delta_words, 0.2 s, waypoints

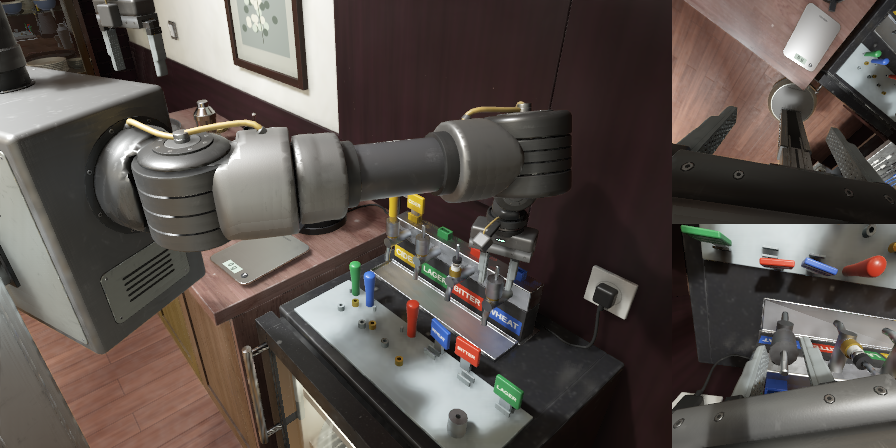R 287 595 732, 0 100 0, -86 0 51, 40. L -386 207 932, 0 100 0, 87 0 -50, 110. Base. Camera 766, -2 53 85, 100 4 0

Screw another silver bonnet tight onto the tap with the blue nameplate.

R right 1 up 1 ccw 51 L right 0 B500500500
